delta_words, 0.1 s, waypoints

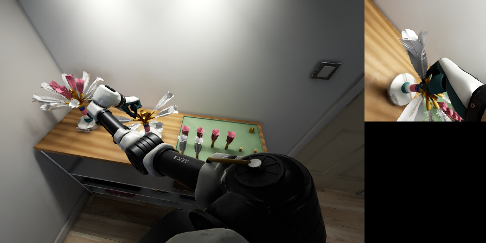R -247 548 577, 25 97 -4, 14 1 99, 0, tips 16 36 125, 16 58 125, 7 44 66, -10 42 60, -22 40 54. Base. Head -46 46. Camera 1552, 0 72 69, 100 0 0

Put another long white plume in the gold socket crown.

R down 1 near 6 ccw 7t500505498i500495499m500500499l500500500 B500500500 E502501
